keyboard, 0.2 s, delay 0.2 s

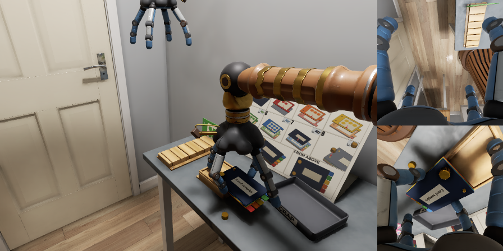R 136 427 513, 8 99 -10, 81 -1 58, 85, tips 0 -52 178, 116 0 177, 0 52 178, -121 0 175. L -107 104 926, 0 100 0, 97 0 -23, 195, tips 0 110 179, 110 0 179, 0 -110 179, -110 0 179. Base. Camera 496, 0 45 89, 100 0 0

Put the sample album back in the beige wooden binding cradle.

R> d1 s1 x15
